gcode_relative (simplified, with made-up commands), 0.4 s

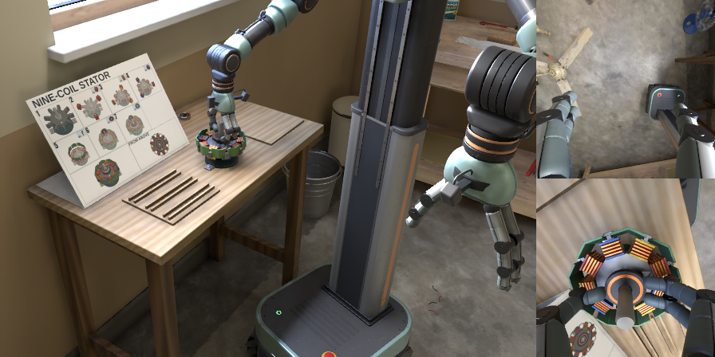R 221 -328 79, 4 0 -100, 12 99 1, 44, tips 0 -32 128, 12 29 130, -12 29 130. L 462 548 375, 0 0 -100, 0 -100 0, 126, tips 0 75 145, 12 -74 147, -12 -74 147. Base. Camera 1031 795 835, -56 -63 -54, -76 65 4

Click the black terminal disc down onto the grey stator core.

T1 G91 G1 X1.3 Y0.0 Z9.5 A0.0 B0.0 C0.0 S29.1
T1 M100 (middle) 0.0 -0.8 -1.9
T2 G91 G1 X1.2 Y-0.5 Z-0.3
